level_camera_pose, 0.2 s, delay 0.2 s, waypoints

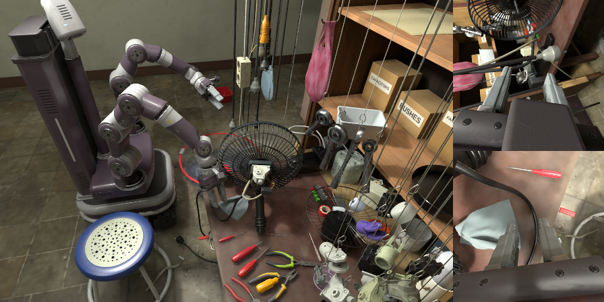R -25 830 705, 24 92 -32, -75 -4 -66, 32. L -29 674 1164, 63 32 -70, -2 92 40, 50. Camera 915, 0 64 77, 100 0 0
R494707426524592468425496434032 L493669541563532430498592540050

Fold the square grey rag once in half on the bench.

R499712429528591471429499430032 L493668541
